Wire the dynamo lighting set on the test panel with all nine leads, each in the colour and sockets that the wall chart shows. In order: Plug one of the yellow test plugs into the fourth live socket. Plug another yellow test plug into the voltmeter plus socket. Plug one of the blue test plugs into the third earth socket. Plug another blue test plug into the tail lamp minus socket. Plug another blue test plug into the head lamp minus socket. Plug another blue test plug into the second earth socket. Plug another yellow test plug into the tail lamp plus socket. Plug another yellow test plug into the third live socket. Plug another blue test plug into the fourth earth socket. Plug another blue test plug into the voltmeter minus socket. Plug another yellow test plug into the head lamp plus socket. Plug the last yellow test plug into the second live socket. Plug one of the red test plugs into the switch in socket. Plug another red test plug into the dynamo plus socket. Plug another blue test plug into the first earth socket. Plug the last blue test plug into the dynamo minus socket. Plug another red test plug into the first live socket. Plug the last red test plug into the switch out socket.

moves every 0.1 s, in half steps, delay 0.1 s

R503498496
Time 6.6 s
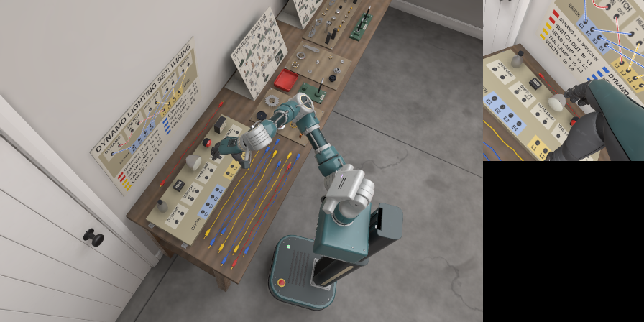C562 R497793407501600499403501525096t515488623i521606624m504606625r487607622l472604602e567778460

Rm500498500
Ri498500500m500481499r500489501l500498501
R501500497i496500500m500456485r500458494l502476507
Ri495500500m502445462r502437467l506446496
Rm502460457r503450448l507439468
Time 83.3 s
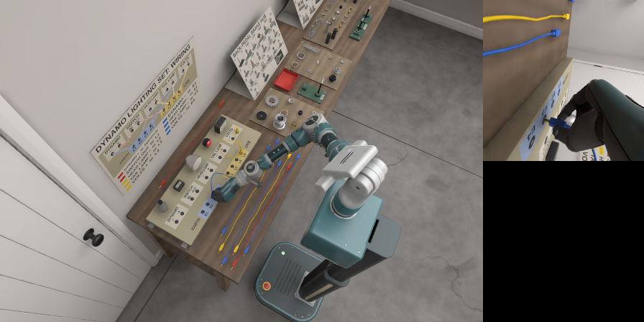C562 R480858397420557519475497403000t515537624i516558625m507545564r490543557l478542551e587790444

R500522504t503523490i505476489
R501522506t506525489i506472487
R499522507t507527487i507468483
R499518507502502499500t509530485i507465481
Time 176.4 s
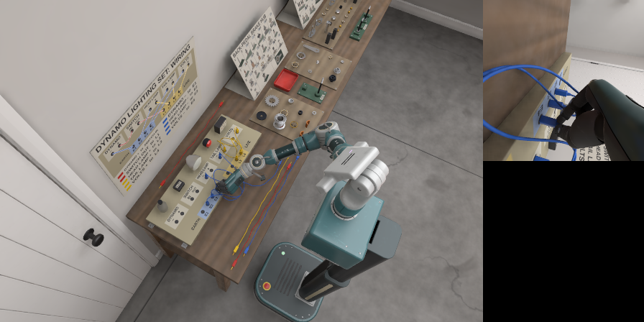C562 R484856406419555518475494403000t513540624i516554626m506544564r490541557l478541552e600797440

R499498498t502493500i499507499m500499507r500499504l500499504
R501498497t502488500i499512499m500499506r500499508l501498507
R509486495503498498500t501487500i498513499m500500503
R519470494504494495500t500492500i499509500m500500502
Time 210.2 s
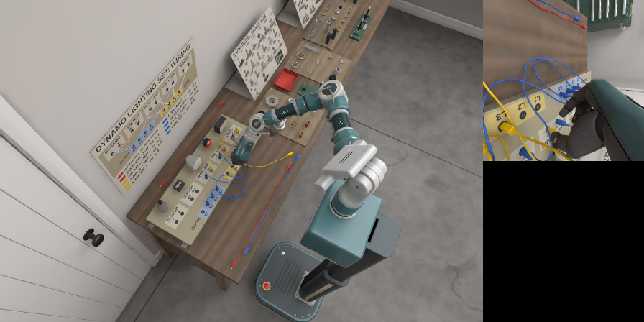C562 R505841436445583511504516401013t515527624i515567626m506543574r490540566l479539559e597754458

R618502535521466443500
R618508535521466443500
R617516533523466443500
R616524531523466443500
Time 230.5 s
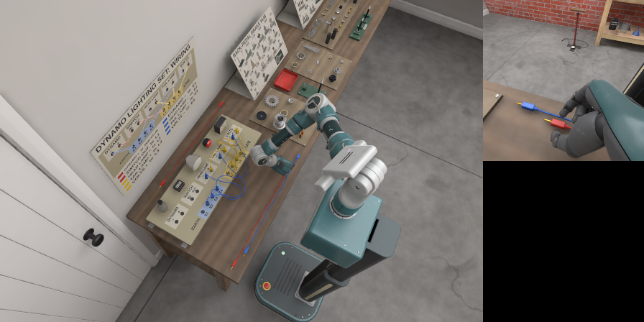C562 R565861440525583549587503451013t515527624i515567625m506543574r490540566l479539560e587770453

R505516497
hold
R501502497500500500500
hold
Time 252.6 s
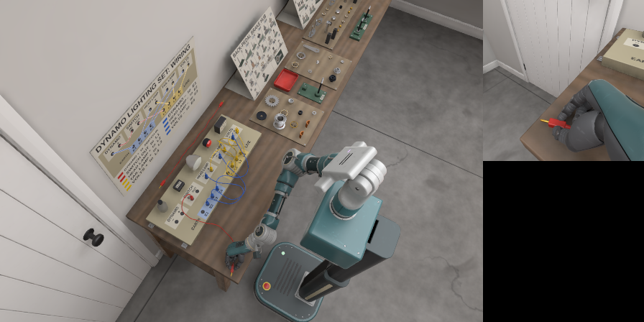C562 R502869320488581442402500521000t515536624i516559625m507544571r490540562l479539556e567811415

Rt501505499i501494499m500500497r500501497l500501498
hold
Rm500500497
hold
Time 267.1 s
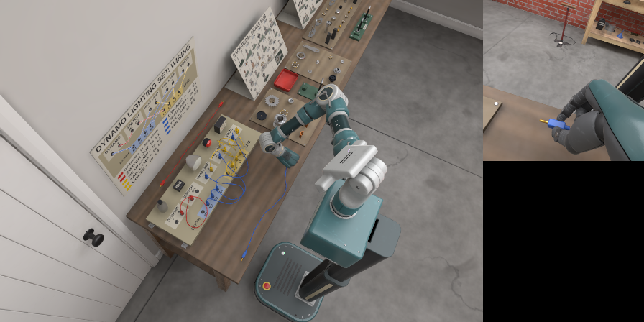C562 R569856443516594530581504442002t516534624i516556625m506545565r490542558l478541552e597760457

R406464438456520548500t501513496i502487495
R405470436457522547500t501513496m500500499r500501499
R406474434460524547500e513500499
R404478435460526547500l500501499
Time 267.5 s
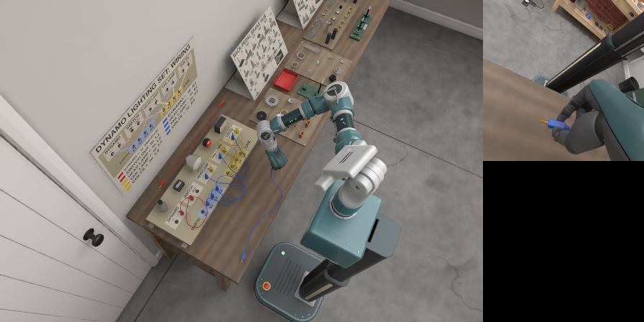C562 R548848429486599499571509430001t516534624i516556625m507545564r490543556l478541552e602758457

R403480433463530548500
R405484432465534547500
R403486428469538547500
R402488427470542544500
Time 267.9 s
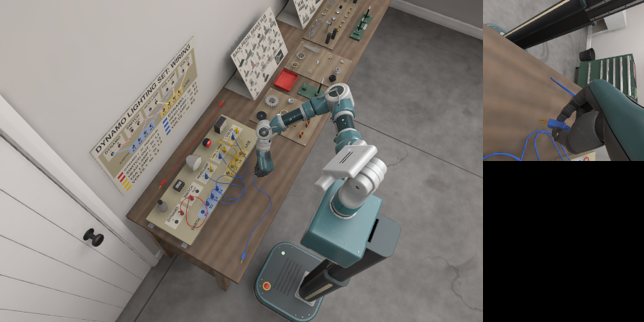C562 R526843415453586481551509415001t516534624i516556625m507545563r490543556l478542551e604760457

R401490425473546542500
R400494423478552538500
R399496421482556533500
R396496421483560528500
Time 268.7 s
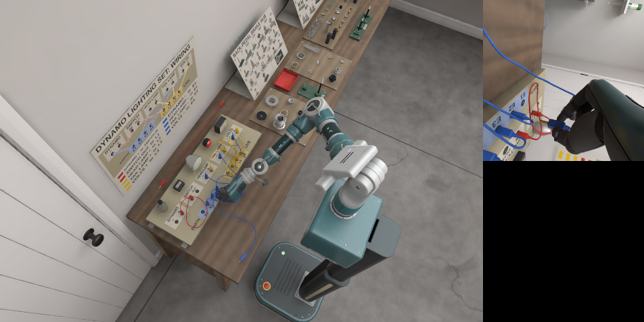C562 R483838388416553515477492403001t516534624i516556625m507545563r490543556l478542551e582775451

R436540447500556491500e387544428
R461554462500544488500e424546433
R484552479501528490500
R497538490502514495500
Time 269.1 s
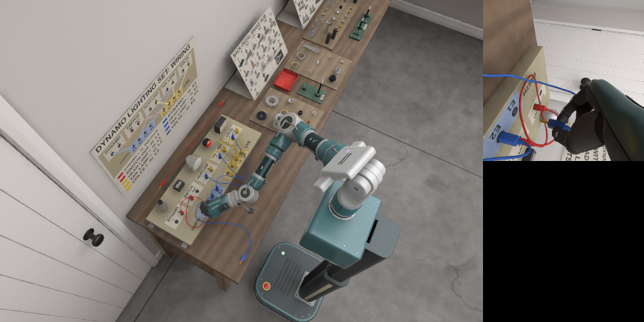C562 R469846378431557545442493419001t516534624i516556625m507545563r490543556l478542551e560784437

R501522497
Rt502509497i502492497
R500502496t502506499i501495499
Rm500500501r500499501l501499501
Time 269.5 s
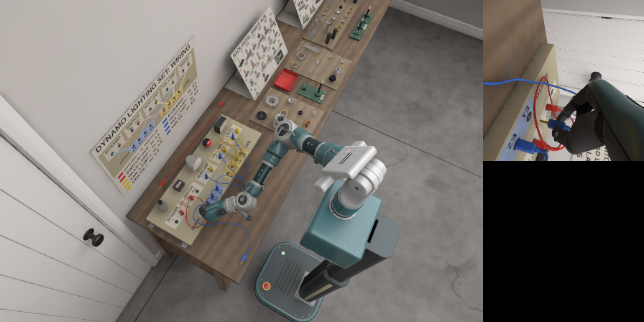C562 R469852378435558549437495423001t516534624i516556625m507545563r490543556l478542551e558788434

Ri500494498
Rt500505499m500500502l501499502
hold
R503506496502500499500
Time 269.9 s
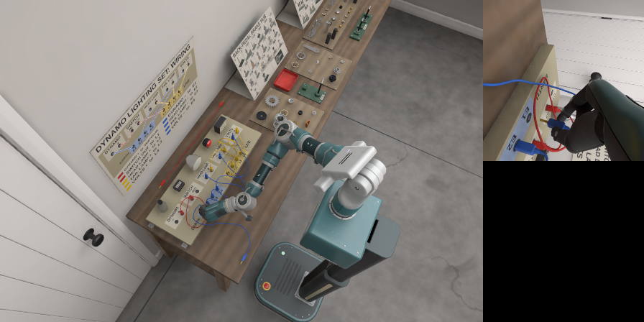C562 R468852378435558549437495422002t517534624i516557626m507545564r490542557l478541552e558788434

R503510496
R503514496502500499500
R501512497503500501500
R501512497
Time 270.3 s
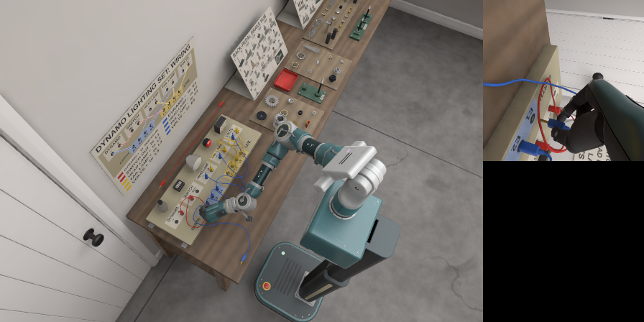C562 R469853378436558549437496422002t516533625i516556625m507545565r490542557l478541553e558789433

R501510497
R503510496
R503508496
R501506497
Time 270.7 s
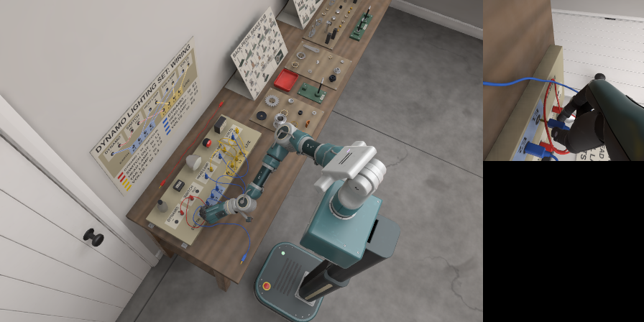C562 R469856378436558550437497422002t516533625i516556625m507545565r490542557l478541553e558790432

R499504498
hold
Rt501507498i501495498r500500501
hold
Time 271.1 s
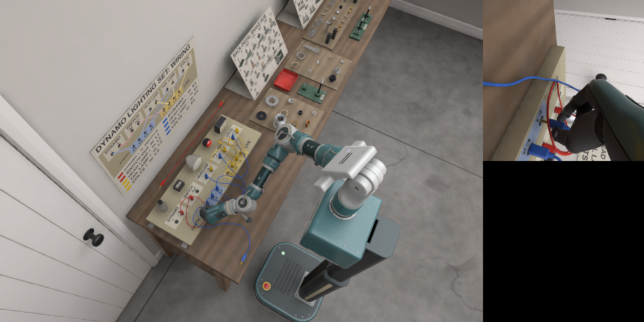C562 R469857378435558550437497422002t516533625i516556625m507545565r490542557l478541553e558791431

hold
hold
R502502499t501507498i501492498
R503504501t501512496i502487496
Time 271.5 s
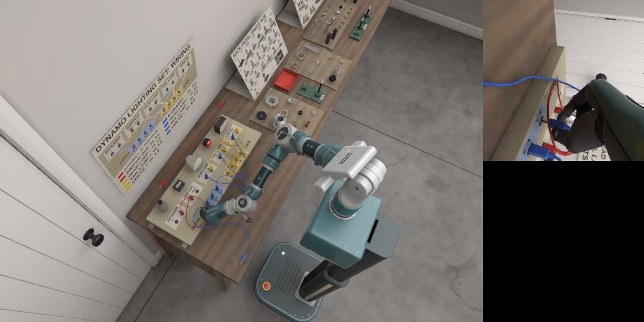C562 R469857378436558550437497422002t516534624i516557625m507545565r490542558l478541553e558791431

R505508502t501515495i503483494m500500499r500500499l500500499
R504512500t501517494i503481493m500500498r500501498
R503518501t502521492i504478490
R504522503t503524490i505475488l500501499
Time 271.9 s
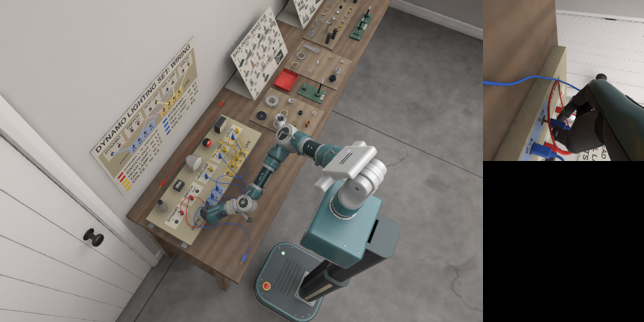C562 R469858378435558550437497422001t515535624i516556626m507545564r490542557l478541552e559791431

R506526506t504527489i506472486
R506526506t504530486i506469483
R505526509t505533484i507466481m500500499e499502498
R505520509e498498501
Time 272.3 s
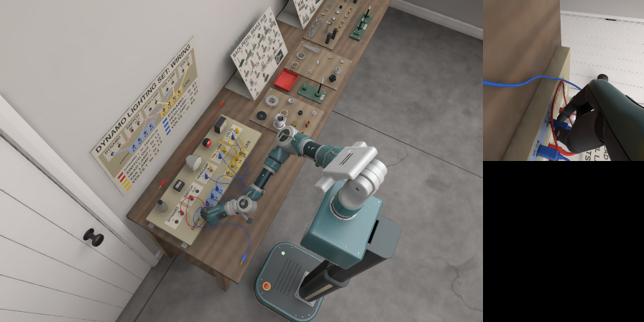C562 R469861378435557550437496422000t511536623i516556626m507545563r490543556l478542551e560793431

R505518509e503502501
R508516507i507465480
R508512507
hold
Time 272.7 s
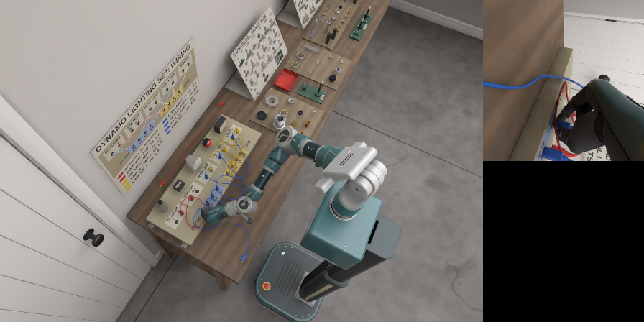C562 R469862378434557549438496422000t508537623i516557626m507545563r490543556l478542551e560793430

R508512507
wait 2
R504506503t509523491i505474488m500500502r500499502l501499501
R501500497t507505498i501493496m500499507r500496504l501499503
R501500497t506492501i499508499m500500507r500498508l500498504
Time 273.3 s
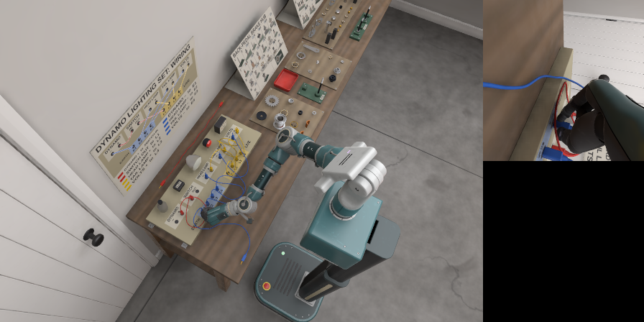C562 R469862378435558549437496422000t509537623i516557626m507545564r490542557l478541552e560793430

R503500496t506490501i499509499m499499508r500499507l501498507
R508490493499502498500t504490501i499509500l500499505
R513478486495504498500t501495501m500499504r500500502
R523464476480514497500t500499501i500501501m500500502r500500501l500500501
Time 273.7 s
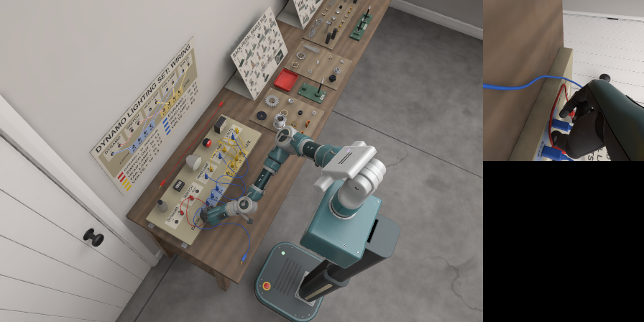C562 R471861377436559550436496423013t515527624i515567625m506543573r490540565l479539559e559793430

R536460466465524494500
R546464456454530491500t500501500e526516501
R553474452448534490500e529526495
R554482449447534491500e534536488
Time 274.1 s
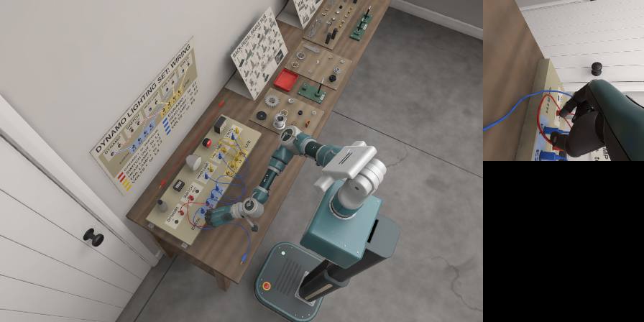C562 R479854370447574542424481438013t515527625i515567626m506543574r490540566l479539559e563795432

R556490448447536491500e539542483
R555494446447536491500e540544478
R555496446447536491500e544544473
R555498446447534491500e549544473
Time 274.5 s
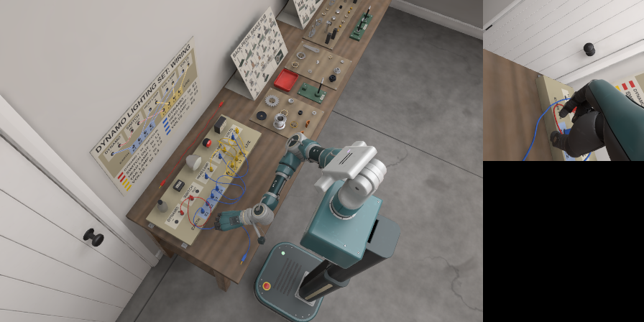C562 R491853359462590522410469469013t515527624i515567626m506543574r490540566l479539559e571803428

R556502448447534491500e552544471
R557504450447534491500e555544467
R557506450448536490500e558540465
R558510447448534490500e564536462
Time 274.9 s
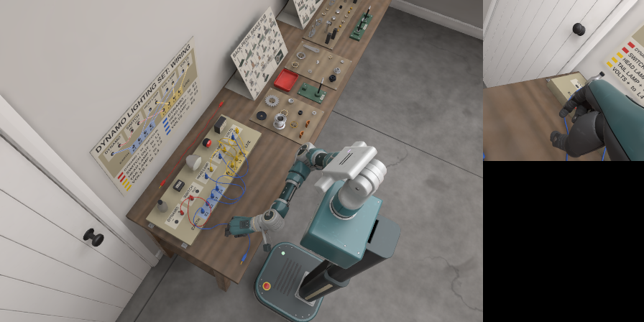C562 R503853348470595494405471505013t515527624i515567626m506543574r490540566l479539559e581812422

R556514448448534493500e567534460
R555520451448534493500e571530463
R551528456448534490500e569524464
R537536468453532490500e560516469
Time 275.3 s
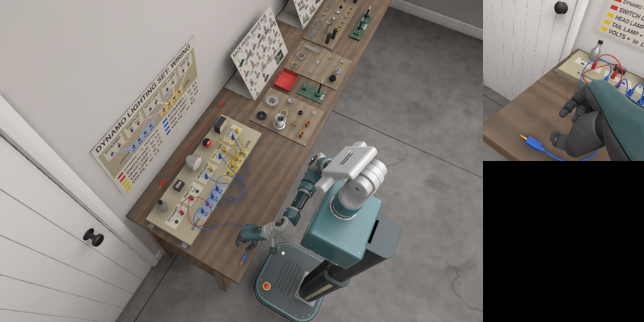C562 R514856337472590466408485537013t515527624i515567626m506543574r490540566l479539559e595819414

R521542479459526493500
R509536491475516496500
R501526497487508498500
R499512498
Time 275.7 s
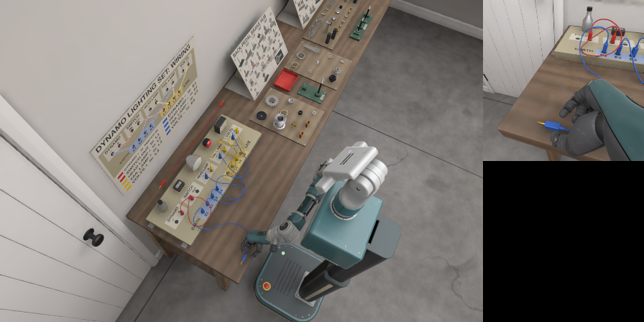C562 R518863333469581450415501553013t515527624i515567626m506543574r490540566l479539559e605822409

hold
hold
R498500497503498501500
R493502495503496501500
R490504494503494501500
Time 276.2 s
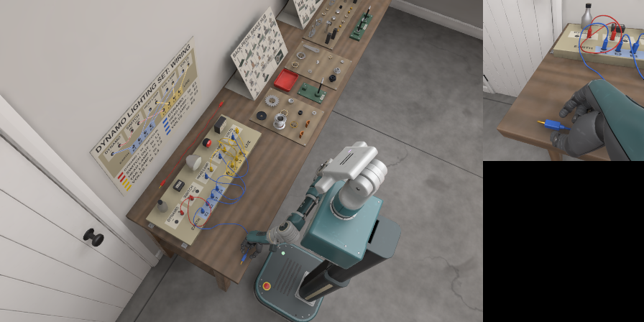C562 R518864333469580450416501554013t515527624i515567626m506543574r490540566l479539559e606822408

R489504492500492500500
R489504492500492500500
R490504494503492501500
R492504493503494501500
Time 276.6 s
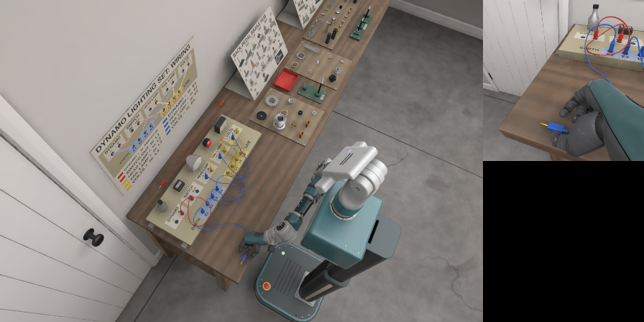C562 R515865332471581449413500549013t515527624i515567626m506543574r490540566l479539559e603822409

R495508496
R500512496
R501512497
R501512497
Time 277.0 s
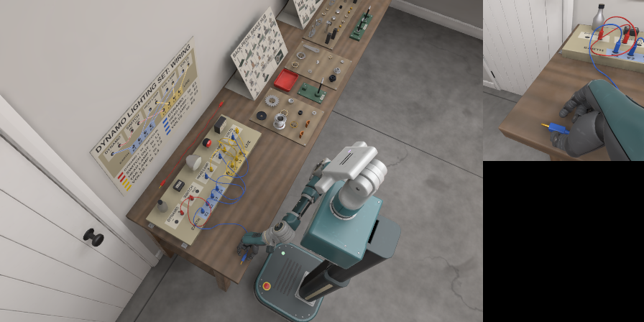C562 R514867331472581449412499547013t515527624i515567626m506543574r490540566l479539559e601822409

R501512497
R501512497
R501512497
R501512497e496498505
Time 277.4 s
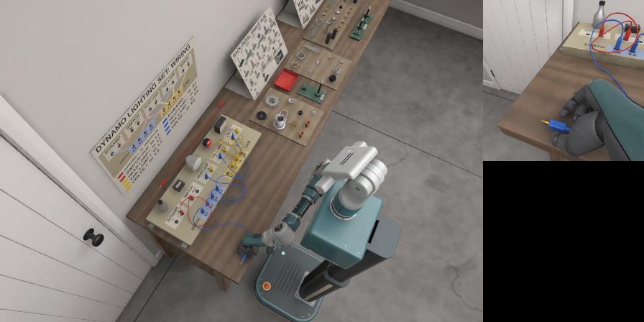C562 R514869331472581449412499547013t515527624i515567626m506543574r490540566l479539559e602822408

R501500497e501500502
hold
Rt498499500
hold
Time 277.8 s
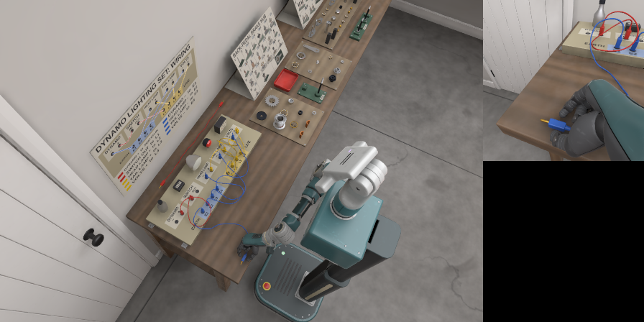C562 R514869331472581449412500547012t516528624i515567626m506543574r490540566l479539559e602822408

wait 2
Rt499501500i500497499
Rt499504500i500493500
Rt500505500i500494500
R500502500t500505500i501495500
Rt500504500i501493500
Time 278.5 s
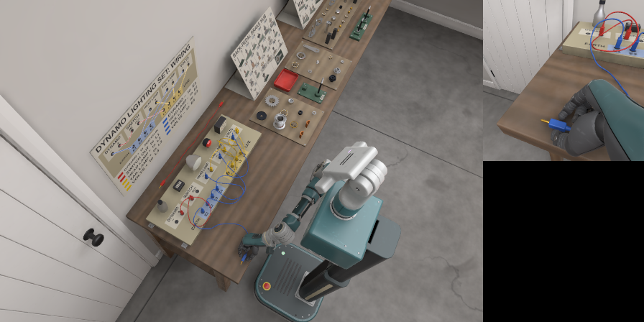C562 R514869331472581449412499547007t515530624i515562626m506543574r490540566l479539559e602822408

Rt499504500
Rt499505500i500494500
Rt499503499i500496499
Rt500509497i502491496m500500498r500500499l500500499
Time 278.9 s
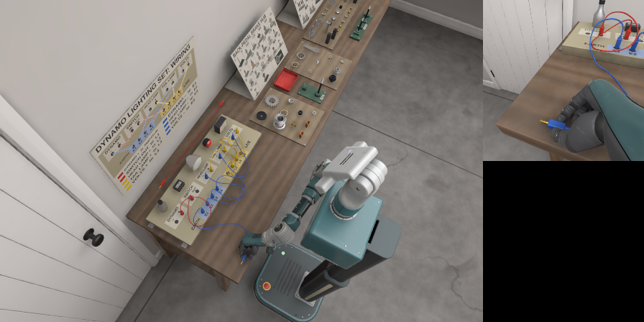C562 R514869331472581449412499547002t516533625i516557627m506543574r490540566l479539559e602822408

Rt501514495i503486494m500500497r500500497l501500497
Rt500516495i502486494m500500497
Rt500511496i501490496m500500497r500500497l501501497
Rt500506498i501494498m500500497r500500497l500500498
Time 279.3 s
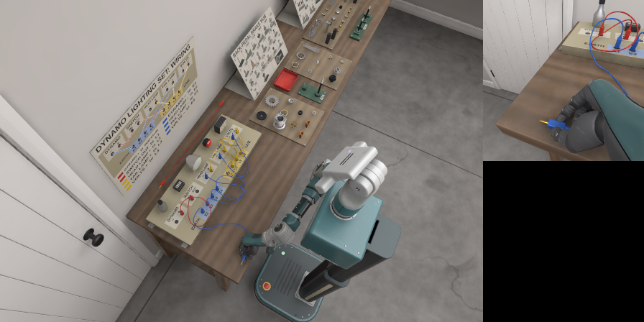C562 R514869331472581449412499547001t516534624i516555626m506544572r490540563l479539557e602822408

Rm500500497l500500498
Rm500500497r500500497l500500498
Rm500500497r500501498l500501498
hold
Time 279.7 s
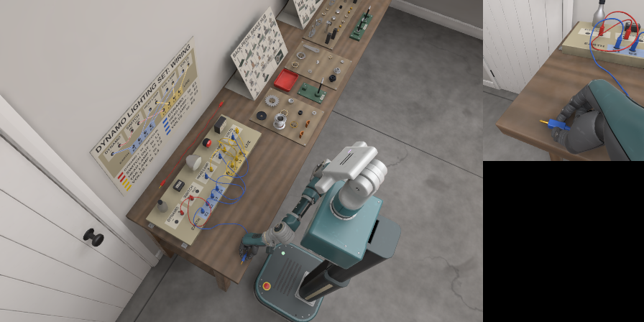C562 R514870331472581449412499547001t516533624i517556626m506544568r490540560l479540554e602822408

R501498497
R501484502503498501500m500501499r499501499
R499466507507496501500
R482440517522488502500
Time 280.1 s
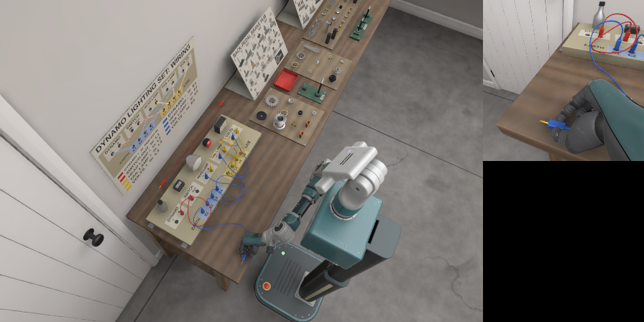C562 R514867332472582449411499546002t516533624i517556626m506544566r490541558l479540553e602822408

R459422525539480504500e431482532
R432420534550474507500e398474531
R414432534556470506500t500507498e384468526
R403444536558470505500e380460519
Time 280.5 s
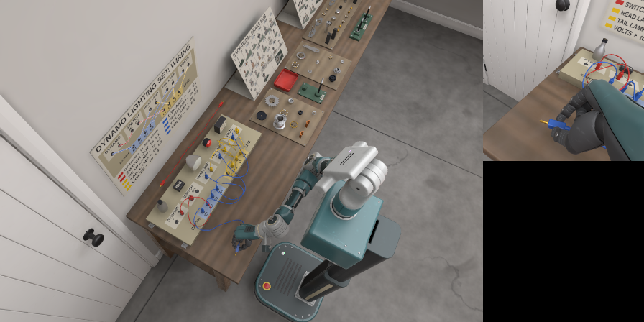C562 R505853338475592470406485530002t516533624i517556626m506545566r490542558l478541553e590819414

R399452536558470506500e383452515
R398458534558470506500e392446512
R398466534558468506500e401440507
R394472536558470506500e408438503
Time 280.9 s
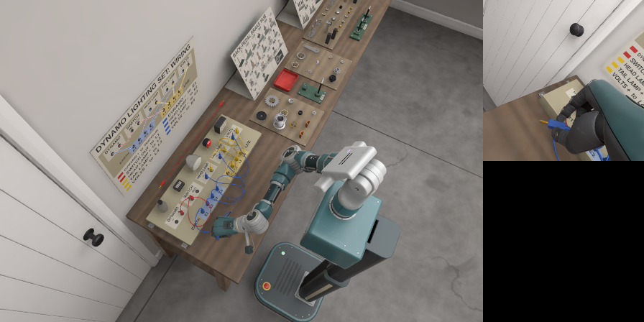C562 R484844347475597504403475500002t516533624i517556626m506545566r490542558l478541553e566809417

R394478536557470507500t501509498i501491497m500500499r500501499l500501499e415436499
R394484536557470507500t501510497i501490496m500500498r500501498e424438495
R394492536558468506500t501512497i501488496l500501499e431440488
R396506535558468506500t501513496i502487495m500500498l500500499e440450479
